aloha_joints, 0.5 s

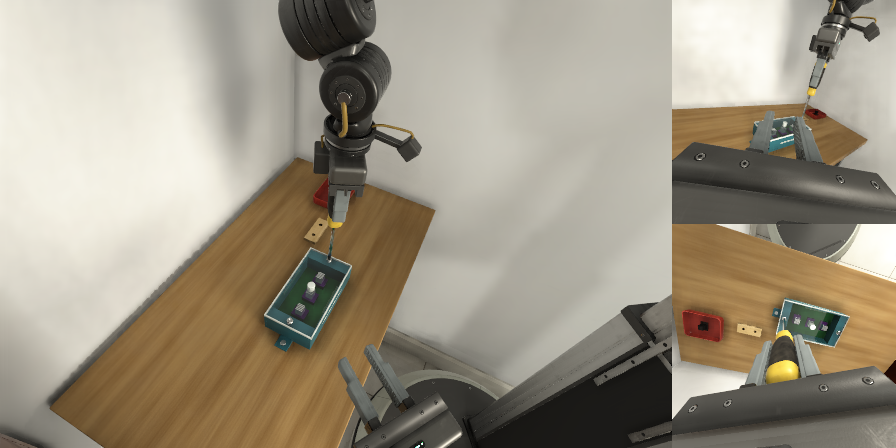R joints 55 50 -90 117 -74 -32 159, 347 -312 931, 0 0 -100, 12 99 0, 29. L joints 5 14 -55 73 -17 28 5, 355 -72 896, 34 -94 0, -94 -34 0, 28. Torso joints 944. Camera 450 82 1326, -17 -66 -73, -98 15 10
[0.093, 0.250, -0.955, 1.267, -0.290, 0.495, 0.085, 0.25, 0.953, 0.881, -1.579, 2.041, -1.286, -0.562, 2.768, 0.26, 0.944]

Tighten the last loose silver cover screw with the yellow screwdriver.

[0.093, 0.250, -0.956, 1.265, -0.290, 0.497, 0.084, 0.25, 1.043, 0.885, -1.695, 2.067, -1.230, -0.544, 2.434, 0.00, 0.945]
